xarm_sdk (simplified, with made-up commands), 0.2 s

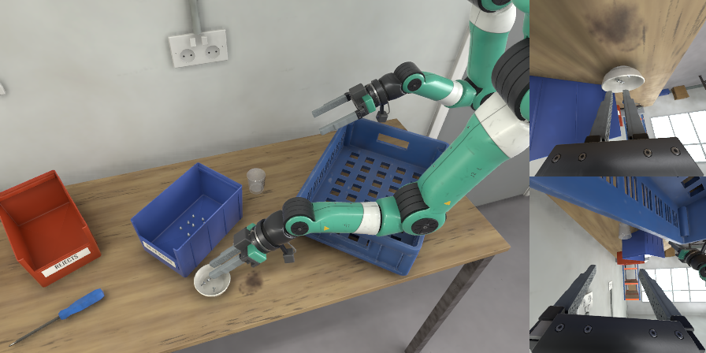R 317 -64 198, 83 35 -44, -33 94 13, 80. L 493 338 52, 71 26 -66, -29 96 6, 18. Base. Camera 279 761 825, 16 -68 -72, -98 -22 0
right.set_servo_cartesian([317.2, -64.2, 198.0, 163.7, 62.8, -175.2])
right.set_gripper_position(850)
left.set_servo_cartesian([493.2, 338.0, 52.3, 174.5, 48.4, -167.4])
left.set_gripper_position(195)
base.move(0.0, 0.0, 0.0)

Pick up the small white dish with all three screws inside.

right.set_servo_cartesian([317.1, -64.5, 198.0, 163.7, 62.8, -175.2])
left.set_servo_cartesian([499.9, 318.1, 67.5, 160.4, 49.2, -183.1])
base.move(0.0, -0.1, 0.0)
